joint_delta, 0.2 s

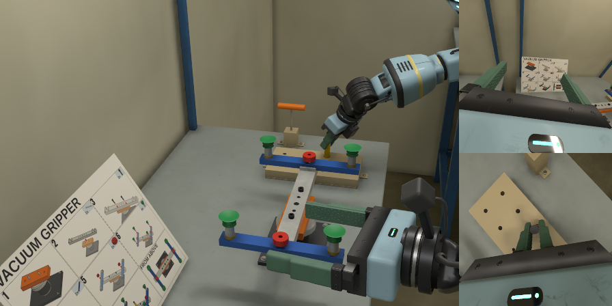R joints 128 71 -119 93 -114 55 -118, 570 -537 74, 44 -24 -87, -49 -87 -1, 15. L joints 19 80 42 139 55 -52 -140, 472 370 435, 98 -15 -8, -16 -98 -9, 110. Torso joints 417. Base. Camera 373 870 825, 29 -83 -48, -95 -31 -5

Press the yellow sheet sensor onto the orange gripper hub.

R526510518513517536476485 L500499501500501500499500 B500500500
